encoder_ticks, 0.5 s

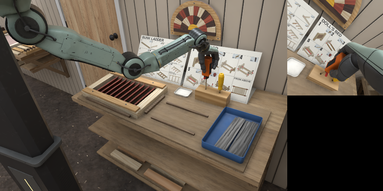R joints 42 47 57 16 -66 -28, 706 -470 1046, 4 -5 -100, 96 -28 5, 36, tips 19 30 148, 26 84 150, 5 86 150, -16 77 146. Torso joints 766. Camera -413 -659 1642, 73 40 -56, 41 -91 -12
2525,2579,2691,2230,1294,1733,36,19,30,148,26,84,150,5,86,150,-16,77,146,766

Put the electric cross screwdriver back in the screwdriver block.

2525,2572,2659,2236,1331,1721,20,21,68,133,27,58,142,5,69,145,-16,78,146,766
